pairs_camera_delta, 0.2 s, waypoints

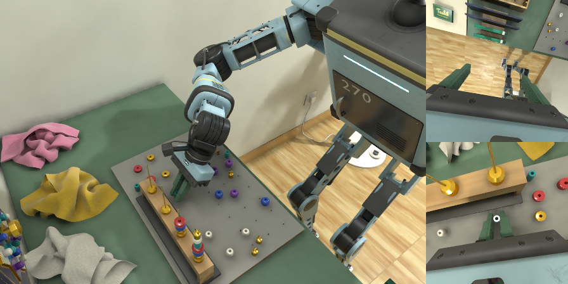R -93 136 857, -43 81 41, -57 -59 57, 14. L 390 93 456, 0 70 72, -57 -59 57, 110. Base. Camera 743, 0 -70 -72

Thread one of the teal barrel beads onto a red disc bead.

R: position x=+4 y=-16 z=-26 rotation rx=+0.4 ry=+0.0 rz=-0.3 grip=-7 | L: position x=+1 y=-1 z=+0 rotation rx=-0.1 ry=+0.0 rz=+0.0 | base forward=+0 left=-1 turn_left=+0.0
